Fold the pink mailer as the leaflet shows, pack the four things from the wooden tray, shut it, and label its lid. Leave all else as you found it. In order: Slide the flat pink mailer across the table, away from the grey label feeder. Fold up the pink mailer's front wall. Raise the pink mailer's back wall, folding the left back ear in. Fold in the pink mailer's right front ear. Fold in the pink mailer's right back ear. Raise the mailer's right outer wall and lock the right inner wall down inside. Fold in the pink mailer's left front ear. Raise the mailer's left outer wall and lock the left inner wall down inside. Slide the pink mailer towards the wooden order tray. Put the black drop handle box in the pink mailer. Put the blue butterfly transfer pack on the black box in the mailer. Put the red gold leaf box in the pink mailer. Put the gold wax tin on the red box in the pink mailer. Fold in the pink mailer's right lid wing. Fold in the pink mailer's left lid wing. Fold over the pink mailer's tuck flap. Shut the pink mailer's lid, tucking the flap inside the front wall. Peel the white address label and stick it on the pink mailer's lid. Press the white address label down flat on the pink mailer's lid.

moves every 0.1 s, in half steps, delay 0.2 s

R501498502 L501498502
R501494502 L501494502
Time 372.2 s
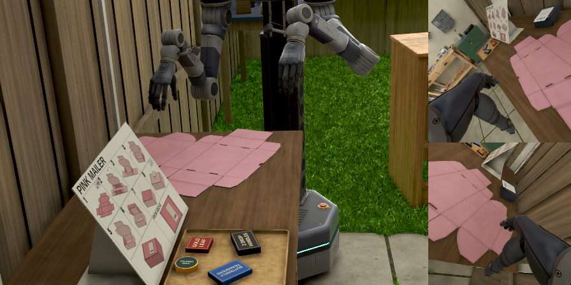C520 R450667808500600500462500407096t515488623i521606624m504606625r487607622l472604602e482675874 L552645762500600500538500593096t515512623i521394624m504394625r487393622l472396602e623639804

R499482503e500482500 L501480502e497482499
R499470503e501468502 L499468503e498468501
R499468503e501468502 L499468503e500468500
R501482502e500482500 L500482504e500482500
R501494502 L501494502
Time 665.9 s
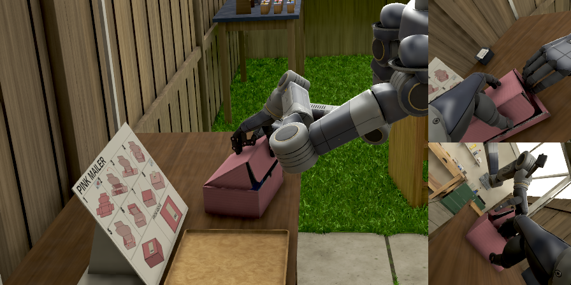C520 R528683705458569441492433426051t515514624i520582625m504578625r487580622l472582609e617674728 L518669681497600502593504463085t515503624i524403626m506404625r490460566l478461560e536633593

Rm500501500
Ri501467492 L496504501t503494501
L493508503499498503500e498496501
L491512504500498504500e500500500
L491516504503498507500e503506497
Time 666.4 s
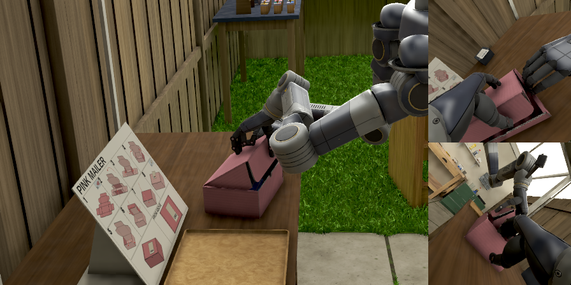C520 R528683705458569441492433427051t515514624i521582625m504578625r487580622l472582609e617674728 L518669681496600502593504463084t515502625i524403626m506404625r490460566l478461560e536633593

Rm500502500 L496520501505500513500t503495501e505512491
L502520499507500519500e508516486
Rm500502501 L504516499506498515500
L502510499
Rm500499500
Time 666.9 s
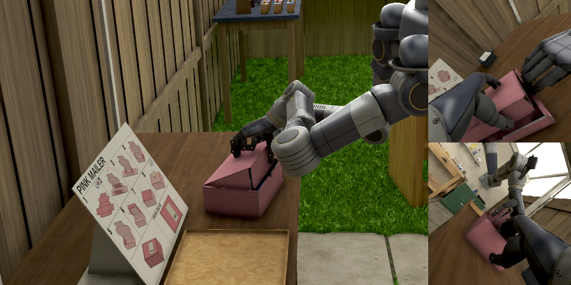C520 R528683705458569441491433427051t515514624i521582625m504580625r487580622l472582609e617674727 L517673681486599505592515463085t515503624i524403626m506404625r490460566l478461560e537635591

L498502501
Lt502493500i500501499
L506502498
L515502494499500498500t502493501
L522502491499500496500
L524502490498500494500i500502501
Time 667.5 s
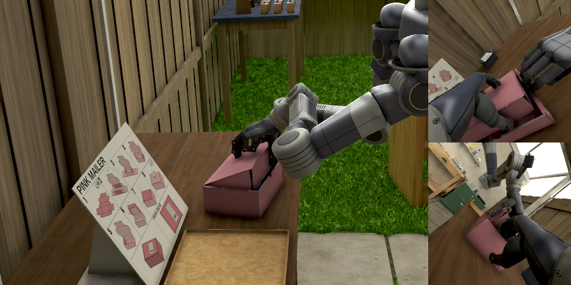C520 R528683705458569441491433427051t515514624i521582625m504580625r487580622l472582609e617674727 L518673681484599506592517464084t515502624i524403624m506402625r490460566l478461560e537636591

L517502493m500505501
L507504497i499505502m500506501
Lt500499500m500507501
Li499505501m500507500
R500500500500500500500 L500500500500500500500t499501500m500507500
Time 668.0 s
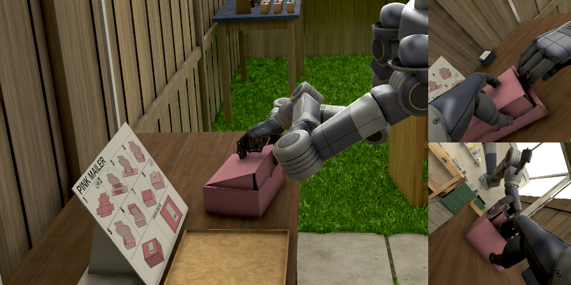C520 R528683705458569441491433427051t515514624i521582625m504580625r487580622l472582609e617674727 L522674680487599505592514463082t517498625i524402625m506400625r490460566l478461560e538637590

Lt499501500i500504501m500507500
Lt499502500
Ri498478493 Lt498501499
Ri498480494 Lt498502500i500502500
Ri498482494 Lt499504500i500500499m499502501
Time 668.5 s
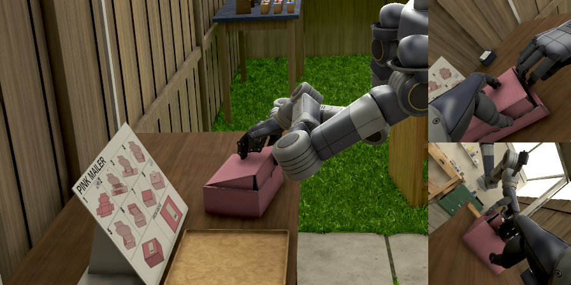C520 R527682705458568439492431429046t515514624i524571625m504580625r487580622l472582609e616674727 L522673679486599505592515463081t516501625i524405626m507405625r490460566l478461560e538637590

Ri498483495 L506506498t500505500i500497500m499499501
Ri499484496 L509512496500500500500t500502500i500497500
Ri499485496 L511516496501500502500t500504499i500494500m499495500
Ri499487497 L511518496t500502500i500497500
R504500509t500497500i499491498m500503500r500503500l500502500 L509520496501500502500t500506499i500494499m500493500
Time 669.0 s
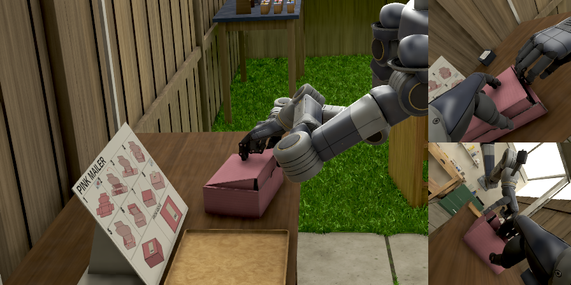C520 R528682705458568440492431428046t515515624i522572625m504580625r487580622l472582609e617674727 L523675679486599505592515463088t515505625i524402626m506402626r490460566l478461560e538638590

R507486519i499493498 L509520496t500502500i500498500m500496500
R512472521501510497500i499509502 L507518497501500502500t500504499i500496499m500493500
R516470519499524496500i500516503 L507518497m500495499
R519474516498532494500i500515502 L505516496m501496499
R518474514497532493500 L501516497
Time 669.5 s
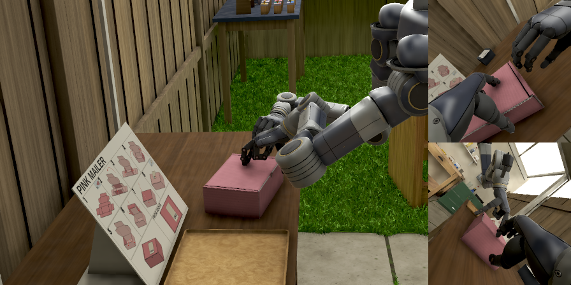C520 R529679709456569443486432428049t515512624i521570624m504582625r487583622l472584609e618674727 L525680678483598506591518463096t515511623i524395625m505393626r490460566l478461560e540641589

R516476513497532493500i500504500 L499514498
R515478516497534493500 Lm501501501
R513476516497534493500 Lm501502502
R512476515497532493500 Lm501503502
R511478517497532493500 Lm501504502
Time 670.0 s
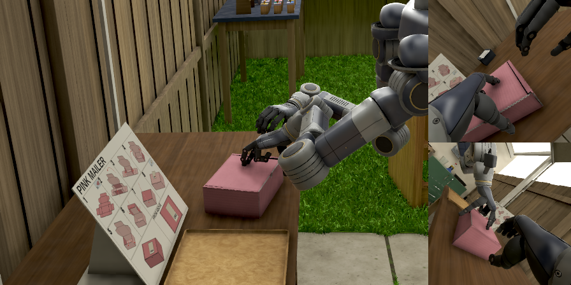C520 R533672714445571457460432438056t515512624i521582625m504582625r487583622l472584609e624678711 L525681678482598507591520463096t515512623i524394624m506390624r490460566l478461560e540642588

R509480518498532494500
R503482518498532494500 L500512500m501505502
R498484518497532493500
R494486522497532493500 Lm501506502
R490488523497532493500
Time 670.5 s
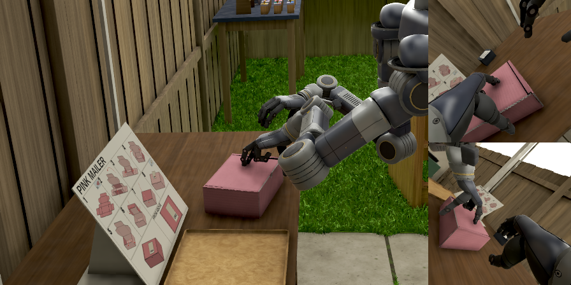C520 R535666719438574473439434456056t515512624i521582625m504582625r487583622l472584609e624679697 L525680678481598507591520463096t515512623i524394624m506391624r490460566l478461560e540642588

R487490522497534493500 Lm500507503
R485490523498534494500
R485490523498532494500 Lm501508503
R485492523498532494500
R484492526497534493500
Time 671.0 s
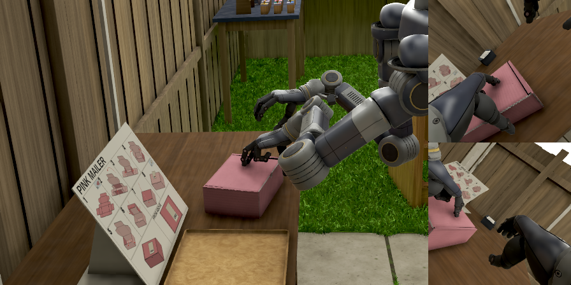C520 R532663727438578491425438480056t515512624i521582625m504582625r487583622l472584609e624679690 L525680678481598507591521463096t515512623i524395624m506391625r490460566l478461560e540642588

R484490526497532493500 Lm500509502
R487490522499528496500 Lm500509502
R489492517499524496500
R493494509499516498500 Lm500509502
R497496503 Lm500510502
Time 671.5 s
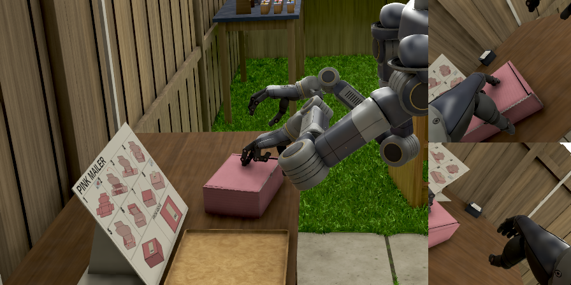C520 R528661734442581506419442504056t515512624i521582625m504582625r487583622l472584609e625679690 L525680678480598507591521464096t515513623i524395624m506392625r490460566l478461560e540642588

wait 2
Ri500501500
Rt500496501i499505501m500492497r500497499 Lm501510502
Rt500488501i497513501m500475485r501480492l501490500 Lm501511502
Rt500481500i495518500m501465466r502463474l505467491
Rt500481498i495517497m502473460r502464456l507455468 Lm500511502
